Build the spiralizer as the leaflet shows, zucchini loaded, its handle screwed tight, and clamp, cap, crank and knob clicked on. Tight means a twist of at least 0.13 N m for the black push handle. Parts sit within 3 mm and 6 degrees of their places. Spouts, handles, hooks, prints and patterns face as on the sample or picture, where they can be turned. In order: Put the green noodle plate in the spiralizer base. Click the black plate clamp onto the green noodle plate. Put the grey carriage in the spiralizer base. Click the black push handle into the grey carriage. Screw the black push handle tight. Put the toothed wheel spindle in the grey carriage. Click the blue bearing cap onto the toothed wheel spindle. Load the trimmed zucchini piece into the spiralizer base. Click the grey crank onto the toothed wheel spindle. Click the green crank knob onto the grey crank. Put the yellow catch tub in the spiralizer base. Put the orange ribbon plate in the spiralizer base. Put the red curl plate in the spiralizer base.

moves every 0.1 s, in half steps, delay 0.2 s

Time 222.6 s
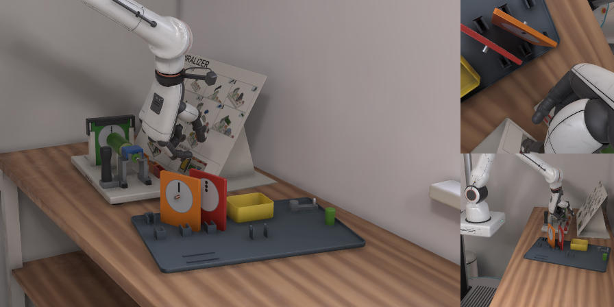C517 R482622670546562563437573473015t521541676i522592678m509562606r486557594l469555585e382513612

R531504493514530512500
R533504492514530512500
R535506494514532512500
R535504494514532512500
R538504496516530511500
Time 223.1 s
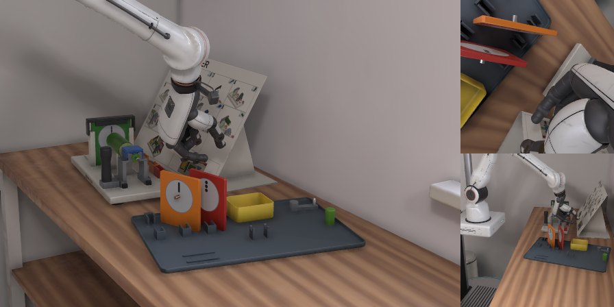C517 R493624667557562554424565506015t521540677i523592678m508562606r486557594l470555585e391517611

R538504496516530511500
R539504493516530511500
R541504493516530511500m499500500
R543504493516530511500
R546506494518530511500
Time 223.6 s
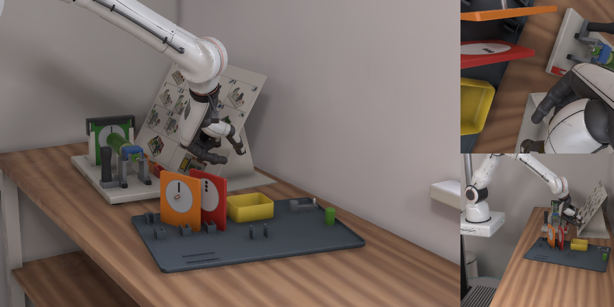C517 R505626665564562545424552538015t521540677i523592678m508562606r486557594l470555585e399522610

R546506494520528511500
R548506494520528511500i501500500m499500500
R548506494520528511500
R548508494520528511500m498500499
R551510491522528510500i501501500
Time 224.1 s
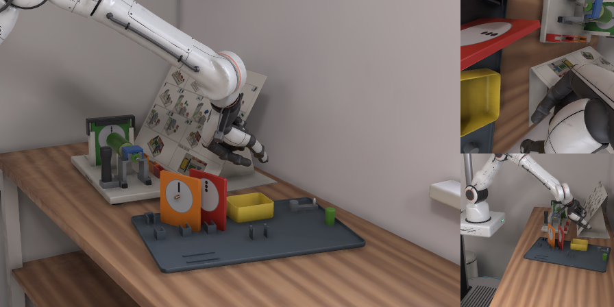C517 R518628663568563537433533567015t521540677i524592678m507562606r486557594l470555585e408528608

R553514491522526510500
R553520491522524510500i501501501
R549530492522524508500m499500500
R543540493521520506500
R529540493515514504500i501500500m499500500
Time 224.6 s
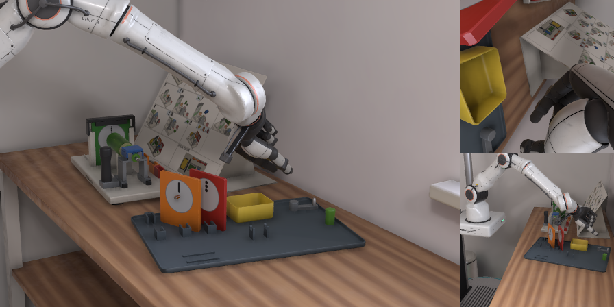C517 R534633661569565532450510586016t521540677i526592679m505562605r486557594l470555585e418539606

R513534496506508501500m499500500
R502520500m499500500
Rm499500500
Rm499500500
Ri501501500m499500500
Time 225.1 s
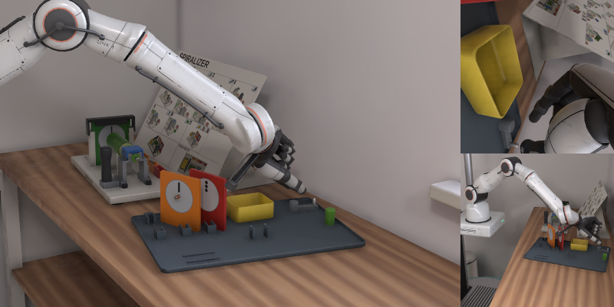C517 R539642660570565532458500591016t521540677i527592679m504562605r486557594l470555585e423545605

Rm498500500
hold
hold
R496498503i500501500
Rm498500500
Ri501501500
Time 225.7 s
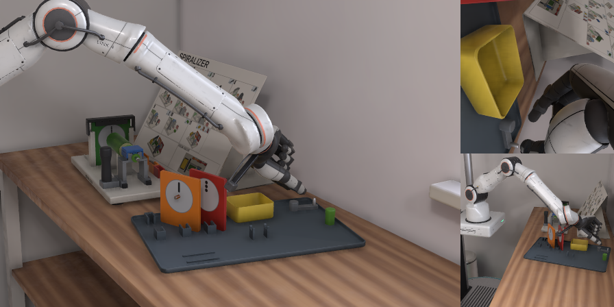C517 R539642660570564532458501591016t521540677i529592679m503562605r486557594l470555585e422545605

hold
Rm498500500
Rt500499500i500502500
Rt499489502i501512502m498500511
Rt499471503i504527504m499513541
Rt501461501i509544500m500547563
Rt501462497i507537497m496575554
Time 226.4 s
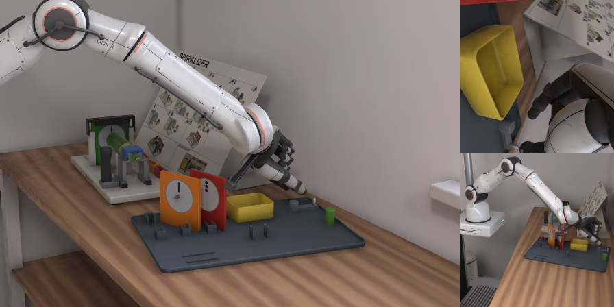C517 R539642660570564532458501591037t520527679i533608682m507562624r486557594l470555585e422545605

Rt501476496i503524495m496559526
Rt500485496i498511497m503532505
Rm504518500
Rt500496499i498502499m505512500
Ri498500500m504507500
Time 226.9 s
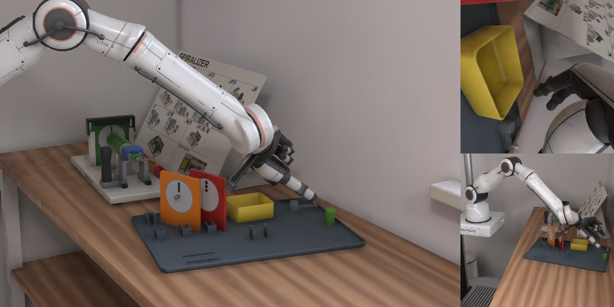C517 R539642660570564532458501591136t521486675i538649677m502642678r486557594l470555585e422545605

Ri496500500m502495500
Ri493500500m500460494
Ri492500500m500425465
Ri492500499m501430440
Ri492500499m505463440
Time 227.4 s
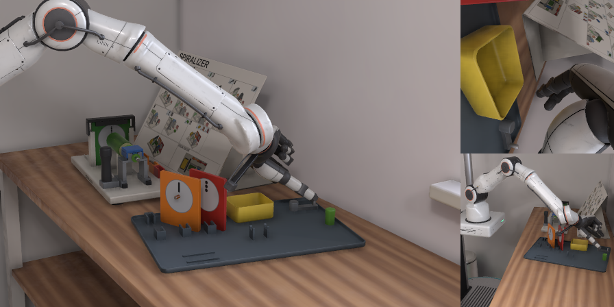C517 R539642660570564532458501591119t521484675i530649677m503600667r486557594l470555585e422545605

Rm502489466
Rm501498488
Rm501499497
hold
Rt500507502i499497501m500500499
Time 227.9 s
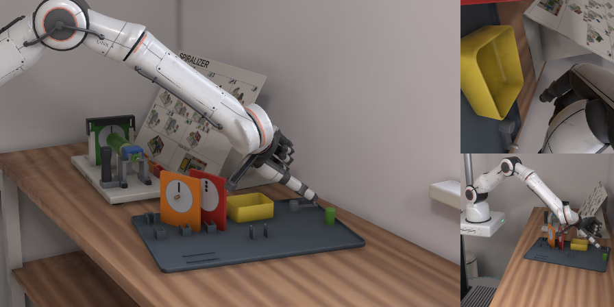C517 R539642660570564532458501591097t521484675i522644678m509562606r486557594l470555585e422545605

Rt500509503m500500499r500500499l500500499
Rt500504501i500501499
Rt500501500i500501500
Rt500504501i500497501m500500499r500500499l500500499
Rt500508502i500494502m500499495r500500496l501500496
Rt500507502r500500496l501501496
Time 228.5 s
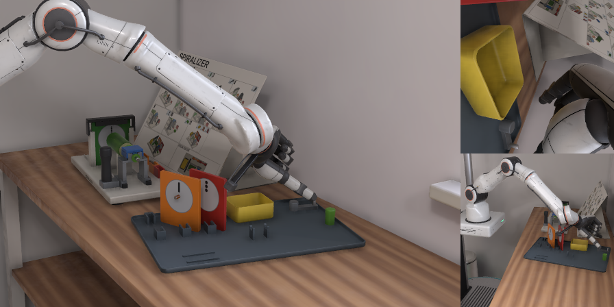C517 R539642660570564532458501591088t522492677i521640679m509562605r486557593l470555584e422545605

Ri500496501m500500495r500500496l501501496
Rm500500495r500500496l501501496
Rm500500496r500501496
Rm500500496r500501496l500501497
Rm500500496r500501496l500501497
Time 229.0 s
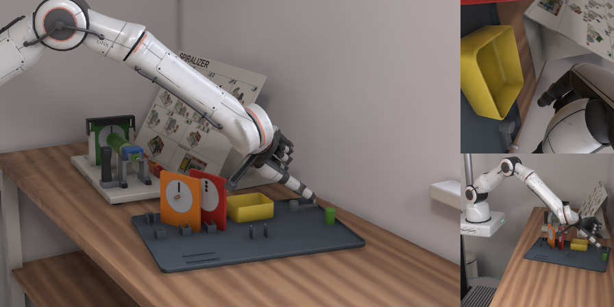C517 R539642660570564532458501591077t522499679i521633680m509561597r486557586l470557577e422545605

Rm500500496r499501496l500501497
Rm500501496r499501497l500501497
Rr499502498
Rm500502498r500502498l500501499
Rr500502499
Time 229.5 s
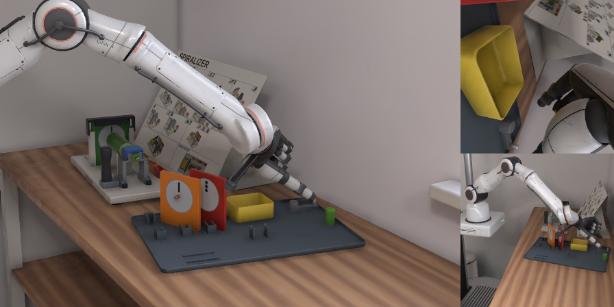C517 R539642660570564532458501591078t521499679i521633680m509562591r486558581l469559573e422545605

Rm500501499r500502499
hold
Rl500500499
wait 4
Rt500492498i500506498m500498516r500496514l501496513
Rt500494498i500505498
Rt500496498i500505498r500498511
hold
Rt500501501i500505499r500500499l501500500
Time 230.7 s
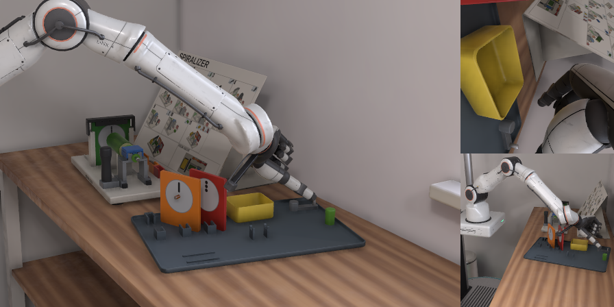C517 R539642660570564532458501591082t521494678i521633680m509561602r486557591l469555582e422545605

Rt500501500i500507498r499500500l501500500
Rt500502500r499500500
Rt500506500i500501500m500500497r500500498l500501498
Rt500508501i500499500m500500495r501500496l501501496
Ri500499500r500500496
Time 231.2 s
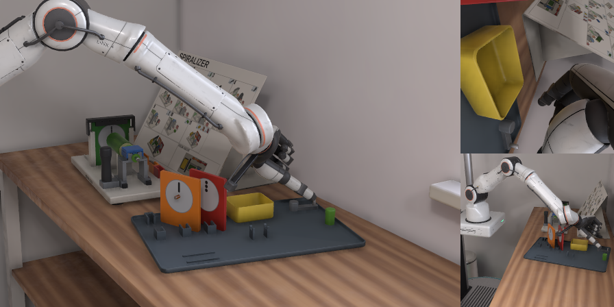C517 R539642660570564532458501591081t522495677i522634680m509562605r485557593l470555584e422545605

Rt500495499i500505498m500500504r500500503l500499502
Rt500495499i500506499m500500505r500500504
Rt500494498i500506498
R498496498t500500499i500498499
hold
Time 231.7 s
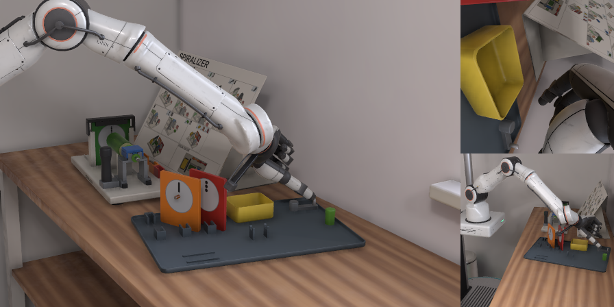C517 R539642660570564532458501591082t521497677i521639679m509562605r486557593l469555584e422545605

Rt500503500i500499500
Rt500508501i500495501m500500498r500500498l501501499
Rt500502500i500496500m500500501r500500501l501500501
Rt500503500i500497500m499500500r499500500l501500500
Rt500498500i500502500m500500501r500500501l500500501
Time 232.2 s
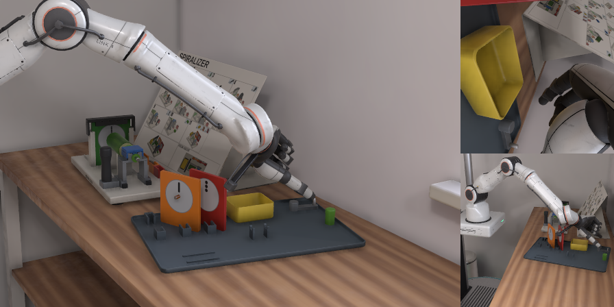C517 R539641660570564532458501591075t522502677i522634679m509562604r486557593l470556584e422545605

Rt500501500i500497500
Rt500504500m500500499r500500499l500500499
Rt499500500i500502500m500500501r499500500l501500500
Rt500499500i500501500m500500501r500500501
Rt500503500i500495500m500500499r500500499l500500499
Rt500503500i500499500m500500499r501500500l500500501
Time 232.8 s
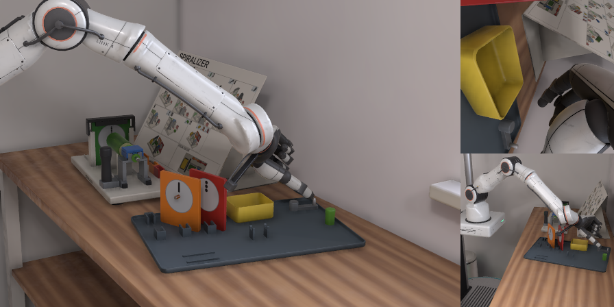C517 R539641660570564532458501591074t521502677i522633678m509562606r486557594l470555584e422545605

Ri500497500l500500501
Rt500502500l501500500
Rt500499500i500502500m500500501r499500500
Rt500499500i500502500
Rt500503500i500497500m500500499r500500499l500500499
Rt500503500i500499500m500501500r500500501l500500501
Rt500503500i500497500m500500501r500500501l500500501
Ri500497500m500500501
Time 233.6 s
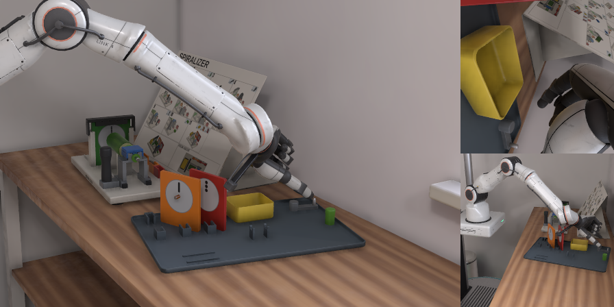C517 R539641660570564532458501591067t522507677i522628679m509562605r486557594l470555585e422545605

hold
Rt500501500i500501500
Rt500505500i500497500m500500498r500501498l500500498
Rt499500500i500499500m500500499r500501500l501500500
Rt500502500i500498500r500500499l501500499
Rt500498500i500501500m500500501r500500501l500500501
Rt500501500i499498500
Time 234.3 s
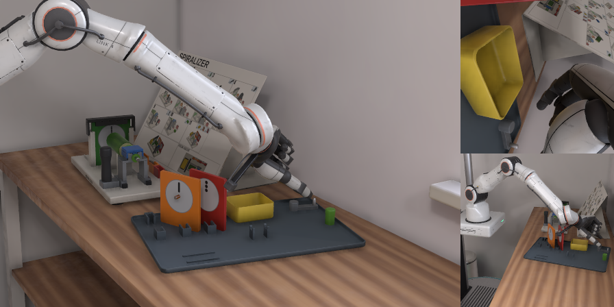C517 R539641660570564532458501591062t521510677i521624679m509562605r486557594l469555585e422545605

Rt500502500i500499500r499500500l501500500
Rt500499500i500502500r500499500l501500500
Rt500499500i500502500
Rt500504500i500497500m500500499r500500499l500500499
Rt500509500i500492500m500499495r500500496l500500496
Ri500492500r500500496l501501496
Rt500497500i500501500m500500502r500500502l500500502
Rr500500503l500500503
Rt500494500
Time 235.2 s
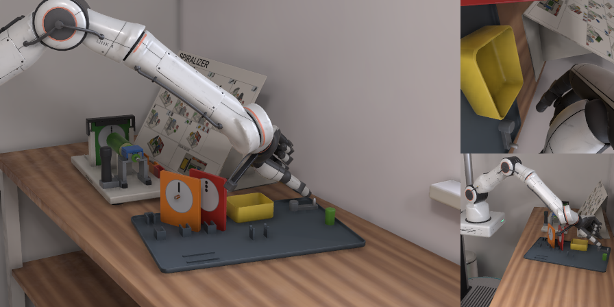C517 R539641660570564532458501591050t521518677i521617679m509561601r486557590l470556581e422545605

Rt500499500
Rt500505500i500497500m500500499r500501499l501500499
Rt500502500i500499500m500501500r500501501l501500500
R500498498t500502500m500501500r500500501
Rt500499500i500502500m500500501l500500501
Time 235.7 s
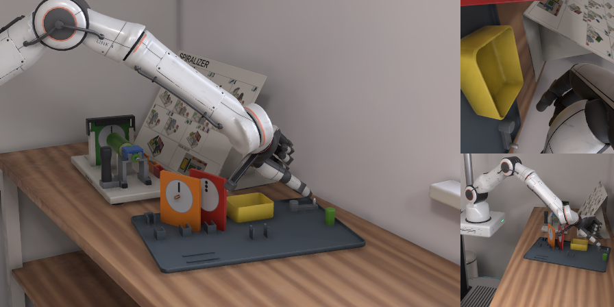C517 R539641660570564532458501591055t521515677i521620679m509562605r486557593l470556584e422545605

R498498498502500500500t500502500i500497500
R498496500
hold
Ri500500499
Rt500505499i500496499m500500497r500500498l501500498
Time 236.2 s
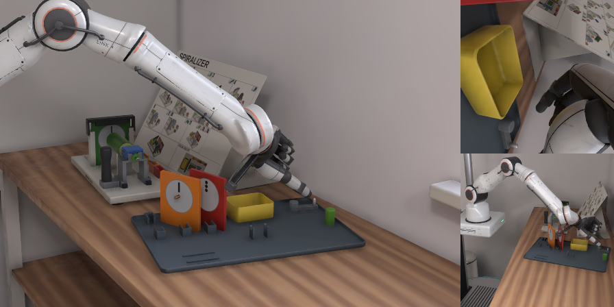C517 R539641660570564532458500591052t521516677i521617679m509562606r486557594l470556585e422545605

Rt500502500i500498500m500500499r499500500l501500500
Rt500501500i500497500r499500500
Ri500499500m500500501r500500501l500500501
Rm500500501
Rt500505500i500496500m500500499r500500499l500500499
Rt500503500i500497500m500500501r500501500l501500500
Rt500503500i500497500m500499500
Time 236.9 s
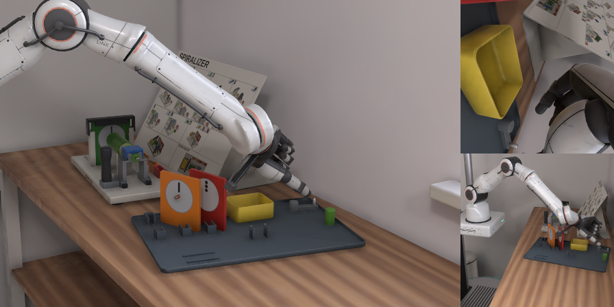C517 R539641660570564532458500591046t521520677i522613678m509562605r486557594l470556584e422545605

Rt499500500i499500500m500500501r500500501l500500501
Rt500503500i500497500
Ri500497500m500500499r500500499l500500499
Rt500501500i500499500m501500500r500500499l501500500
Rt500502500i500498500m501500500
Rt500506499i500495499m500500498r500500498l500500498
Rt500504500i500497500m499500500r500500501l500499500
Rt500503500i500498500r500500501l501500500
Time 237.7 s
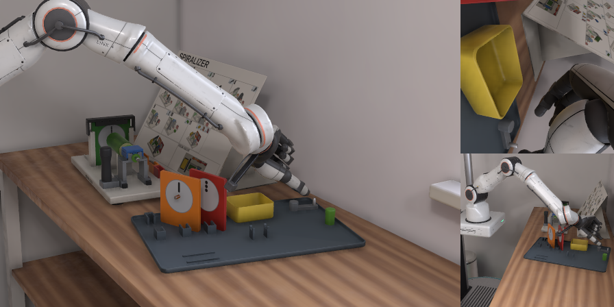C517 R539641660570564532458500591038t521525677i521607678m510562605r486557593l470556585e422545605

Rt500499501i500501501l501500501
R498498498t500502500i500498500
Rt500501500i500500501
Rt500502500i500499500
Rt500505499i500495499m500500499r500500498l500500499
Rt500503500i500495500m500500501r499500500l500500501
Ri500497500m500500501r499500500l500501500
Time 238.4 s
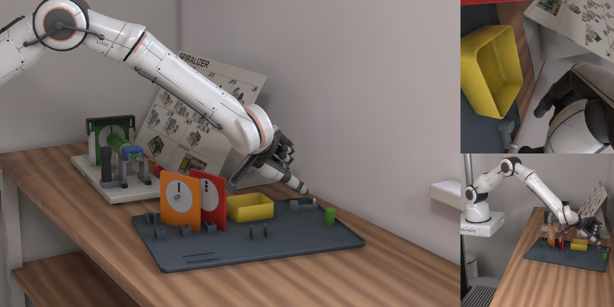C517 R539641660570564532458500591032t521530677i522605678m509561605r486557594l470555584e422545605

Rt500499500i499500500r500500501l500500501
Rt500501500i500498500
R498498500500498498500t500504499i500494499m500501498r500500498l501500498
Rt500502500i500497500m500501500r500501500l501500500
R500498498500500500500i500498500r500501500
Rt500498500i500501500r500500501l500500501
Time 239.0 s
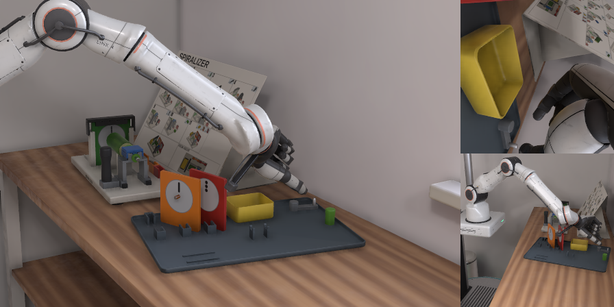C517 R539641660570563533457501590024t521535676i522598678m509562604r486557593l470556584e422545605

Rt500499500i500499500m500500501
Rt500504499i500495499m500500499r500500499l500500499
Rt501508499i501491499m500500495r500500496l501500496
Rt501508499r500500496l501501496
Rt500499501i499502501m500500503r500500502l500500502
Rm500500503r500500503l500500503
